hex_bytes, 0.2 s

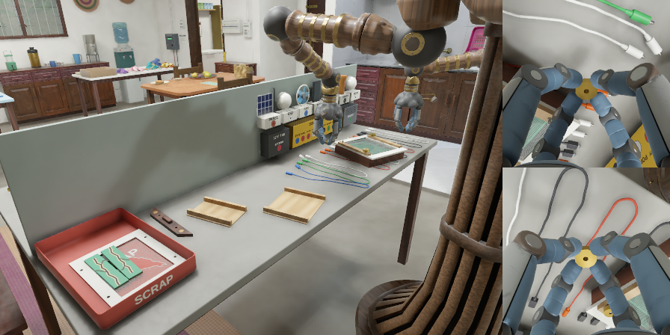R 748 496 1613, 0 100 0, -89 0 -46, 22, tips 0 -21 178, 20 -1 178, 0 20 178, -21 0 178. L 335 506 1478, 0 100 0, -94 0 -35, 21, tips 0 21 178, 21 0 178, 0 -20 178, -21 0 178. Base. Camera 1397, -1 39 92, 100 3 0

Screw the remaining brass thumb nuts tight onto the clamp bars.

83B86873C8017FA3A5F758008008008008008008008008008008008007FB7EC7557FC7F8370F77800800800800800800800800800800800800800800800
